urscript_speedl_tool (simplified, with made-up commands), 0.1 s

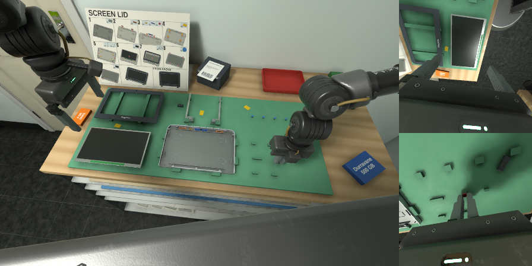R 273 591 264, 0 100 0, 100 0 -10, 9. L -301 391 323, 0 100 0, -22 0 -97, 110. Base. Head -7 58. Camera 625, 0 85 53, 100 0 0

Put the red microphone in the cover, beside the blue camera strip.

right: speedl(in_tool([-0.001, -0.010, -0.070, 0.00, 0.00, 0.00]), a=5)
right: rq_move(240)
left: speedl(in_tool([0.000, 0.000, 0.000, 0.00, 0.00, 0.00]), a=5)
left: rq_move(0)
set_base([0.000, 0.000, 0.00])
set_head([0.00, 0.00])
